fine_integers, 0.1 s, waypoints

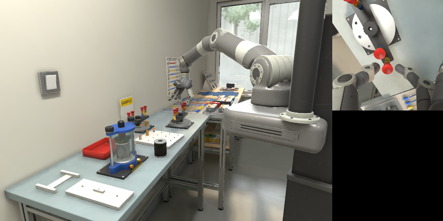R 722 -353 985, 2 0 -100, 99 -12 2, 35, tips 0 -30 175, 30 123 159, 0 28 178, -30 123 158. Base. Camera -173 772 1257, 67 -71 -22, -73 -69 -3
72156,-35252,98484,23396,20682,229,3517,0,-3033,17532,3034,12276,15879,0,2814,17830,-3034,12336,15827,0,0,0

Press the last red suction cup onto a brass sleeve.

72191,-35285,98439,23386,20613,211,3528,0,-3124,17538,3034,12527,15634,0,2777,17767,-3034,12499,15670,-3,0,8
